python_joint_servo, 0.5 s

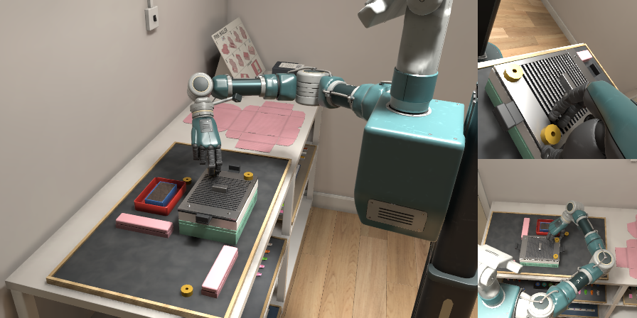R joints 79 40 -78 75 117 -93 -91, 533 -135 113, 0 0 -100, -60 80 0, 32, tips 15 23 124, 24 70 125, 6 69 125, -10 40 66, -22 39 59. Torso joints 653. Base. Camera 21 855 743, 35 -81 -48, -91 -41 2
arm.servo_j([1.371, 0.701, -1.368, 1.314, 2.046, -1.624, -1.590])
arm.gripper.move(0.032)
arm.move_thumb(0.015, 0.023, 0.124)
arm.move_index(0.024, 0.070, 0.125)
arm.move_middle(0.006, 0.069, 0.125)
arm.move_ring(-0.010, 0.040, 0.066)
arm.move_little(-0.022, 0.039, 0.059)
torso.move(0.653)
base.move(0.000, 0.000, 0.000)

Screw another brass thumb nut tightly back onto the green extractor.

arm.servo_j([1.439, 0.536, -1.468, 1.156, 1.996, -1.914, -2.082])
arm.gripper.move(0.017)
arm.move_thumb(0.015, 0.030, 0.124)
arm.move_index(0.024, 0.061, 0.125)
arm.move_middle(0.007, 0.061, 0.125)
arm.move_little(-0.021, 0.039, 0.059)
